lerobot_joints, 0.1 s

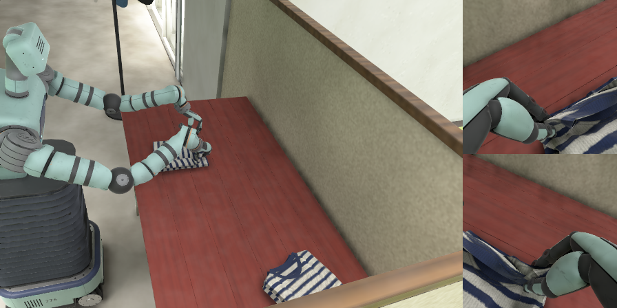R joints 73 25 -29 61 70 -79 64, 705 -66 855, -9 42 -90, 99 0 -10, 1, tips 11 28 106, 19 41 105, 4 42 106. L joints 70 14 -7 59 57 -88 55, 710 70 856, -10 -43 -90, -99 1 10, 0, tips 12 -29 106, 16 -42 105, 4 -41 107. Torso joints 166. Base. Camera 401 -1164 1818, 29 71 -64, 95 -28 11
{"right_j1.pos": 72.6, "right_j2.pos": 25.0, "right_j3.pos": -28.7, "right_j4.pos": 61.4, "right_j5.pos": 70.0, "right_j6.pos": -79.2, "right_j7.pos": 63.8, "right_grip.pos": 2, "right_thumb_x.pos": 11.4, "right_thumb_y.pos": 27.7, "right_thumb_z.pos": 105.8, "right_index_x.pos": 19.2, "right_index_y.pos": 41.3, "right_index_z.pos": 105.2, "right_middle_x.pos": 3.6, "right_middle_y.pos": 42.0, "right_middle_z.pos": 106.1, "left_j1.pos": 69.9, "left_j2.pos": 13.7, "left_j3.pos": -6.6, "left_j4.pos": 59.2, "left_j5.pos": 56.7, "left_j6.pos": -88.2, "left_j7.pos": 55.2, "left_grip.pos": 0, "left_thumb_x.pos": 12.0, "left_thumb_y.pos": -28.8, "left_thumb_z.pos": 105.6, "left_index_x.pos": 16.3, "left_index_y.pos": -41.9, "left_index_z.pos": 105.3, "left_middle_x.pos": 4.2, "left_middle_y.pos": -40.9, "left_middle_z.pos": 106.8, "t1.pos": 166.3, "forward.pos": 0.0, "left.pos": 0.0, "turn_left.pos": 0.0}

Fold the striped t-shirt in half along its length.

{"right_j1.pos": 72.9, "right_j2.pos": 24.5, "right_j3.pos": -28.6, "right_j4.pos": 59.5, "right_j5.pos": 69.6, "right_j6.pos": -77.6, "right_j7.pos": 62.1, "right_grip.pos": 0, "right_thumb_x.pos": 13.9, "right_thumb_y.pos": 45.0, "right_thumb_z.pos": 100.6, "right_index_x.pos": 16.7, "right_index_y.pos": 30.9, "right_index_z.pos": 101.8, "right_middle_x.pos": 3.9, "right_middle_y.pos": 36.6, "right_middle_z.pos": 103.5, "left_j1.pos": 70.3, "left_j2.pos": 13.8, "left_j3.pos": -6.8, "left_j4.pos": 57.8, "left_j5.pos": 56.2, "left_j6.pos": -86.7, "left_j7.pos": 54.0, "left_grip.pos": 0, "left_thumb_x.pos": 13.7, "left_thumb_y.pos": -44.5, "left_thumb_z.pos": 100.7, "left_index_x.pos": 16.3, "left_index_y.pos": -32.6, "left_index_z.pos": 101.7, "left_middle_x.pos": 4.2, "left_middle_y.pos": -34.3, "left_middle_z.pos": 103.3, "t1.pos": 166.3, "forward.pos": -0.1, "left.pos": 0.0, "turn_left.pos": 0.0}
